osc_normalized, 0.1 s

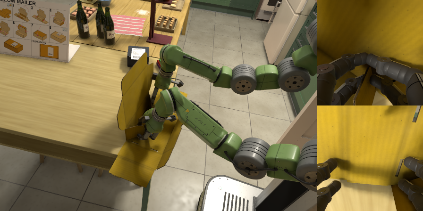R 608 -156 800, 13 1 -99, -11 99 -1, 91, tips 18 -53 147, 18 55 146, -18 50 147, -18 -53 147. L 592 75 799, 38 -3 -92, -57 78 -26, 0, tips 18 1 142, 18 -8 144, -18 -8 146, -18 6 146. Base. Camera 401 627 1538, 18 -69 -70, -94 -33 9

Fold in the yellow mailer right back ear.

[0.020, 0.049, -0.005, 0.004, -0.009, 0.000, -0.43, 0.000, 0.000, 0.000, 0.000, 0.000, 0.000, 0.000, 0.000, 0.000, 0.000, 0.000, 0.000, 0.000, 0.000, 0.000, 0.000, 0.000, 0.000, 1.00, 0.000, 0.000, 0.000, 0.000, 0.000, 0.000, 0.000, 0.000, 0.000, 0.000, 0.000, 0.000, 0.000, 0.000, 0.000]
